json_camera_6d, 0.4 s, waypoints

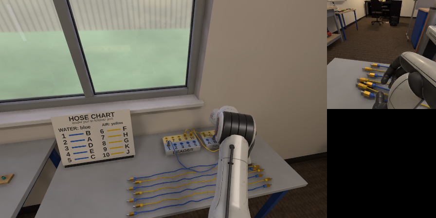R 472 289 862, 53 69 49, 4 56 -83, 10, tips 24 44 154, 25 90 157, 9 62 105, -14 57 94, -30 55 84. Base. Camera 775, 0 -83 -56
{"arm": {"position": [0.472, 0.289, 0.862], "rotation": [0.847, -0.461, -0.266, 0.041, 0.555, -0.831], "gripper": 0.010, "thumb": [0.024, 0.044, 0.154], "index": [0.025, 0.090, 0.157], "middle": [0.009, 0.062, 0.105], "ring": [-0.014, 0.057, 0.094], "little": [-0.030, 0.055, 0.084]}, "base": [0.000, 0.000, 0.000]}

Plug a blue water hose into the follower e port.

{"arm": {"position": [0.473, 0.294, 0.868], "rotation": [0.848, -0.457, -0.270, 0.035, 0.555, -0.831], "gripper": 0.011, "thumb": [0.024, 0.044, 0.154], "index": [0.025, 0.089, 0.156], "middle": [0.009, 0.062, 0.105], "ring": [-0.014, 0.058, 0.093], "little": [-0.030, 0.055, 0.084]}, "base": [0.000, 0.000, 0.000]}
